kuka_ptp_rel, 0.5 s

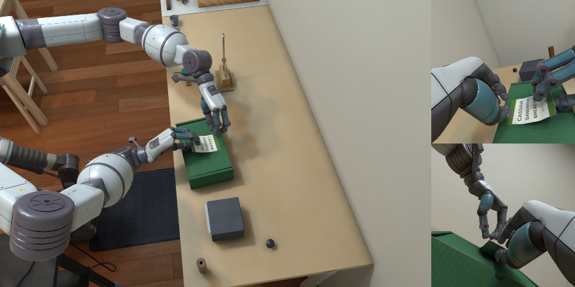R joints -47 136 39 122 -33 -83 132, 779 -167 123, 86 7 -50, 49 6 87, 14, tips 22 41 153, 29 75 155, 6 75 154. L joints 106 24 -76 75 105 -42 -21, 868 -132 140, -4 -42 -91, -49 80 -35, 13, tips 22 -42 153, 30 -74 155, 5 -74 155. Torso joints 379. Base. Camera 793 -811 1079, 6 55 -84, 99 -15 -3

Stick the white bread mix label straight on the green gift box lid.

R: PTP_REL {A1 -0.19, A2 0.04, A3 -0.04, A4 -0.16, A5 -0.10, A6 0.00, A7 0.12}
R: GRIP(13.6)
L: PTP_REL {A1 -1.00, A2 -2.67, A3 -1.23, A4 -2.26, A5 -1.04, A6 1.88, A7 -0.10}
L: GRIP(12.3)
SET_torso({t1 1.2})
